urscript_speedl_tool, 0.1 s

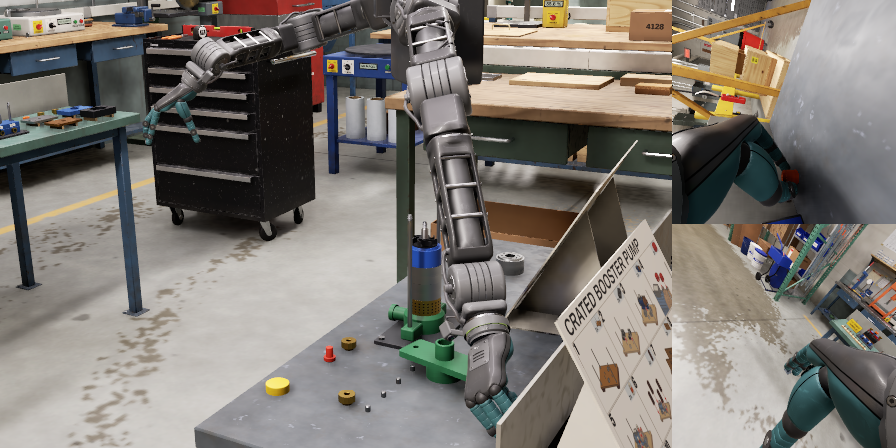R -413 455 2188, 0 100 0, -100 0 -4, 96, tips 15 -12 123, 21 106 124, 4 106 125, -13 107 122. L 230 646 1078, 52 79 -31, 51 0 86, 7, tips 15 -30 125, 16 -59 126, 7 -43 74, -10 -40 66. Base. Camera 663, -1 30 95, 100 2 0

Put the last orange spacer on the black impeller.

speedl(in_tool([0.000, 0.000, 0.000, 0.00, 0.00, 0.00]), a=5) # right
rq_move(0) # right
set_thumb([0.000, 0.000, 0.000]) # right
set_index([0.000, 0.000, 0.000]) # right
set_middle([0.000, 0.000, 0.000]) # right
set_ring([0.000, 0.000, 0.000]) # right
speedl(in_tool([-0.051, 0.013, -0.064, 0.00, 0.00, 0.00]), a=5) # left
rq_move(255) # left
set_thumb([0.010, -0.036, -0.008]) # left
set_index([0.006, 0.036, -0.015]) # left
set_middle([0.000, 0.000, 0.000]) # left
set_ring([0.000, 0.000, 0.000]) # left
set_base([0.000, 0.000, 0.00])
